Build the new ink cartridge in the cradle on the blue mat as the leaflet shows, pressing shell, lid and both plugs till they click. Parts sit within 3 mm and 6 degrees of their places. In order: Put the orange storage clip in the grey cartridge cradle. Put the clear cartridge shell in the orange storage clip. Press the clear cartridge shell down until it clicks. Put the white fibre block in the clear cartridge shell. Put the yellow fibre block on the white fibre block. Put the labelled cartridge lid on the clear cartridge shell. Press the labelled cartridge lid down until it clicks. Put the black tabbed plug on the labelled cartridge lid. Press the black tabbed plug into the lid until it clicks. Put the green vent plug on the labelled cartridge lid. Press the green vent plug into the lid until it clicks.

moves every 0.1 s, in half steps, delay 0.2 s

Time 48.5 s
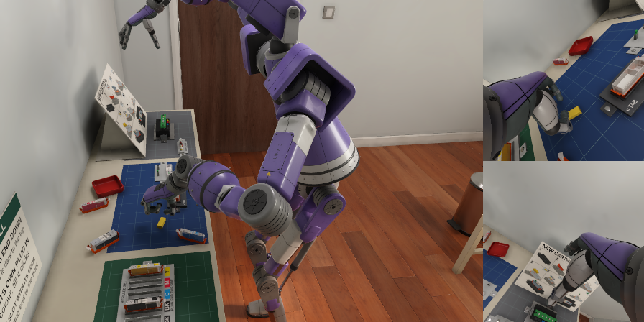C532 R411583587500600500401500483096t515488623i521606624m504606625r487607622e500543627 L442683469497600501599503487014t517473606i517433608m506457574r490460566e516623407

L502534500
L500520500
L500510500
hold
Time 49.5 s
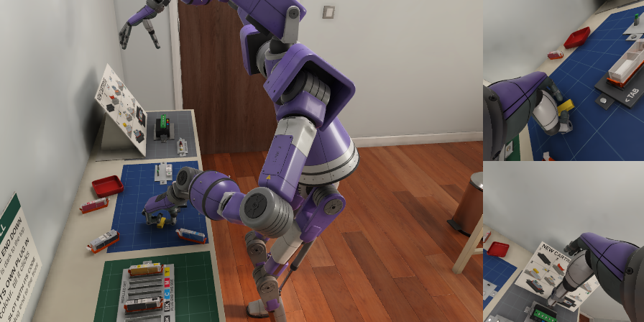C532 R411583587500600500401500483096t515488623i521606624m504606625r487607622e500543627 L442690469496600501599504487011t517471606i517435608m506457574r490460566e517626409

Li500505500
Lt500499500i500505500
Lt500498500i500505500
Lt500501500i500501500
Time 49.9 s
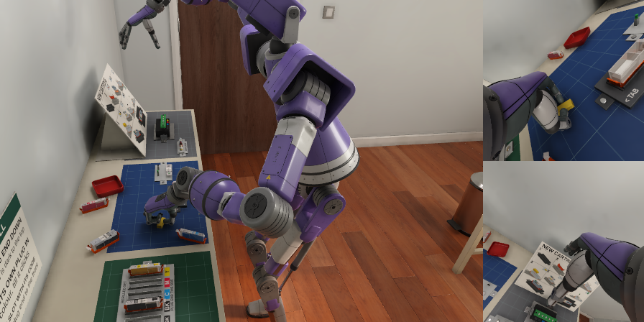C532 R411584587500600500401500483096t515488623i521606624m504606625r487607622e500543627 L442690469496600501599504487004t517468606i518440608m506457574r490460566e517626409

Lt501498499i501503498m500500498r500500498
Lm500500497r500500497
L500494500t501496498i501503498m500500497
L500480500m500500497r500500497
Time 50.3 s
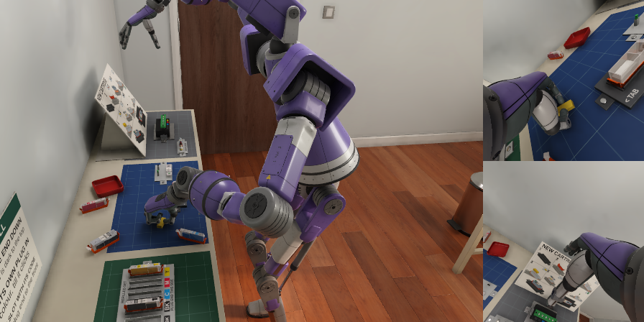C532 R411584587500600500401500483096t515488623i521606624m504606625r487607622e500543627 L442690469496600501599504487004t518468606i519441608m506457572r490460564e517626409

L501462504500498502500i500504498m500500497r500500497
L503446507m500500497e492482490
L505444519497494504500e486490500
L508452538497488508500m500499498r500499498e483512517
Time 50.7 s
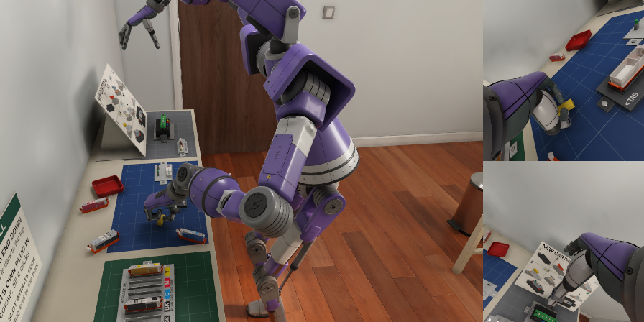C532 R411584587500600500401500483096t515488623i521606624m504606625r487607622e500543627 L443685469496600500599504488004t518467606i518441608m507457569r490459561e516624408

L514468559496484511500
L518486570496482513500
L521496579493480515500
L522500587491478517500
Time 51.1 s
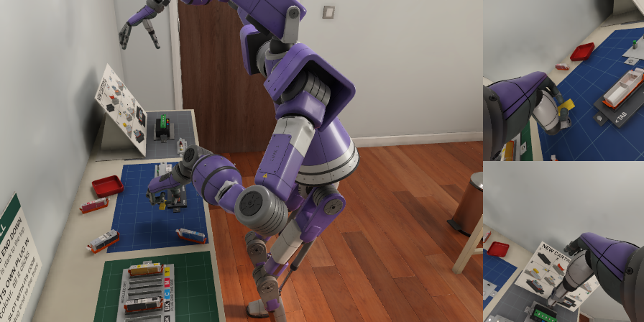C532 R411584587500600500401500483096t515488623i521606624m504606625r487607622e500543627 L445676478490599498599510496004t518467607i518441608m507456567r490459559e513630415

L519502578491478515500e480554592
L515504564494482513500e483538576
L511508544496488510500
L508514526497494504500
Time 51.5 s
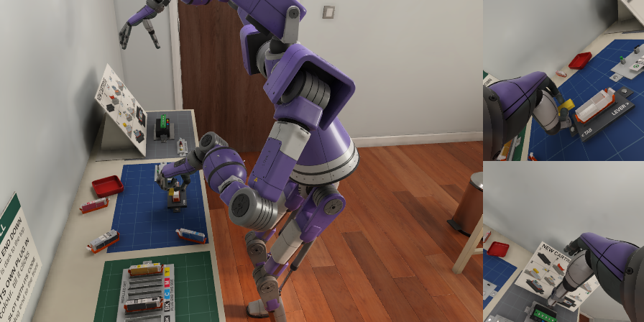C532 R411583587500600500401500483096t515488623i521606624m504606625r487607622e500543627 L448676494480597490597521511004t518467607i518441608m507456567r490459559e509642433

L504514513498498502500
hold
hold
hold
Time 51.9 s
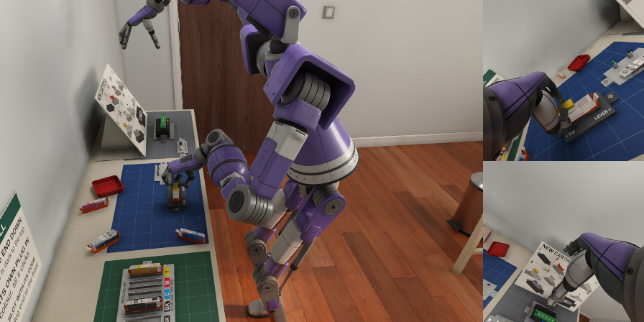C532 R411583587500600500401500483096t515488623i521606624m504606625r487607622e500543627 L450678499477596487596525514004t518467607i518441608m507456567r490459559e509644437

L500506498501502496500
L498510498501502494500t499497499
L498512498
L500508500
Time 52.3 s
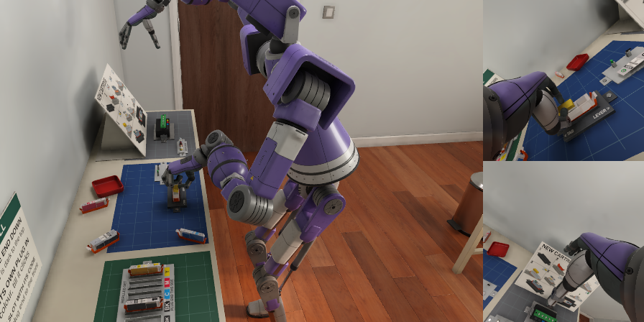C532 R411583587500600500401500483096t515488623i521606624m504606625r487607622e500543627 L450679499479597488596523514004t518467607i518441608m507456567r490459559e509644437

L503506505
L505502507500502498500
L502504502509500483500
L494506497519498471500
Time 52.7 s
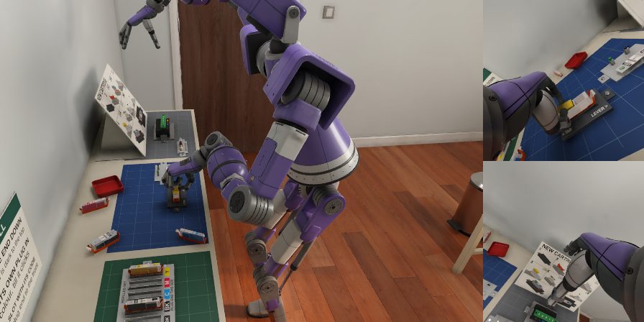C532 R411584587500600500401500483096t515488623i521606624m504606625r487607622e500543627 L450680500481597488597520513004t517468607i518441608m507456567r490459559e510644437

L493506495519498473500
L495506495511500482500
hold
hold
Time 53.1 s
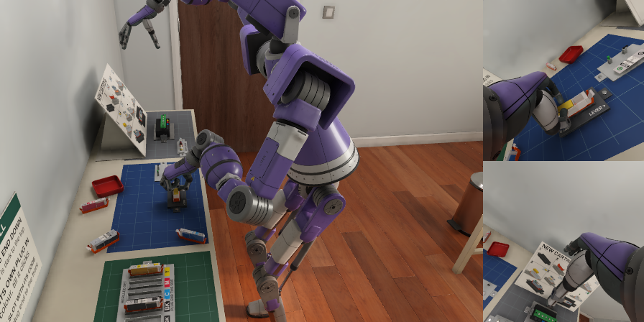C532 R410584587500600500401500483096t515488623i521606624m504606625r487607622e500543627 L450682499497600499599503515004t517468607i518441608m507456567r490459559e509643436

L500500500500500500500
hold
Lt500498498i501503498
Lt500499500i500501500
Lt500501500i500499500
Lt500502500
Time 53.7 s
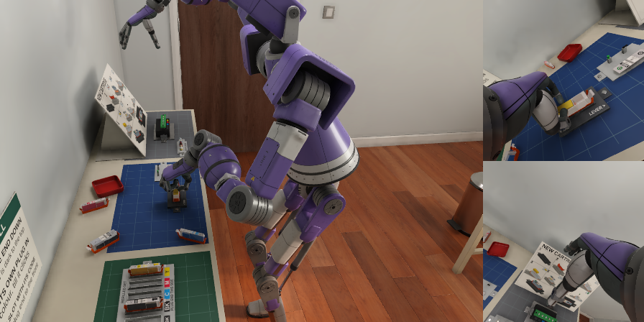C532 R411584587500600500401500483096t515488623i521606624m504606625r487607622e500543627 L450682499498600499599502515004t517468607i518441608m507456567r490459559e509643436

Lt500503500i500497500
Lt500506500i499493500m500501503r500501503
Lt500506500i499491500m500501505r500501505
Lm500500506r500501505
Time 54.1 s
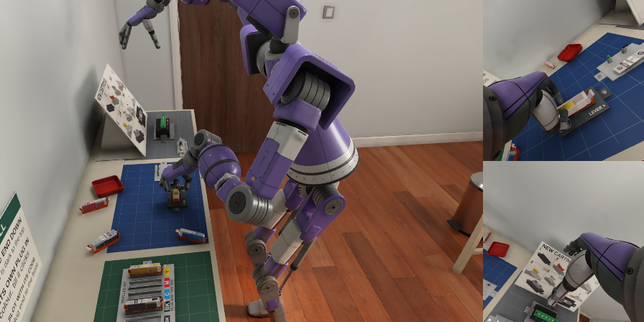C532 R411583587500600500401500483096t515488623i521606624m504606625r487607622e500543627 L450682499498600499599502515009t517471607i518438608m507456567r490459559e509643436

Lm500500504r500500504
Lm500500503
L500498500r500500502
L500488500
L500478502e488492498
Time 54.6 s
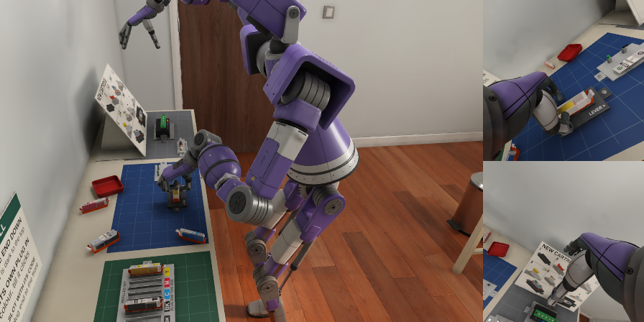C532 R411583587500600500401500483096t515488623i521606624m504606625r487607622e500543627 L450682499498600499599502515016t517475607i517431608m507457574r490460565e509643436

L496478511
L492486523
L487494540500498500500
L482496556500496502500
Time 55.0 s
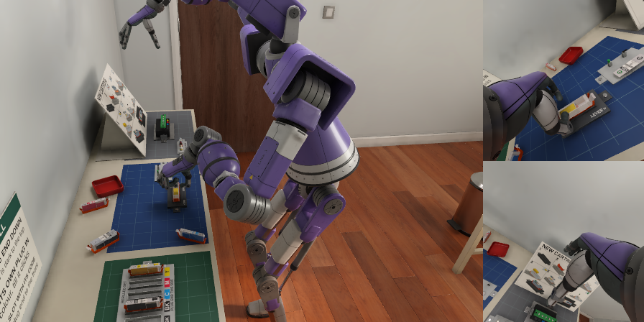C532 R411583587500600500401500483096t515488623i521606624m504606625r487607622e500543627 L449678502498600499599502515017t517475607i517431608m507457574r490460566e506642438

L477498577500496502500
L470500592500496502500e462502591
L469500600500496502500e461494599
L468500604501496504500e464488601
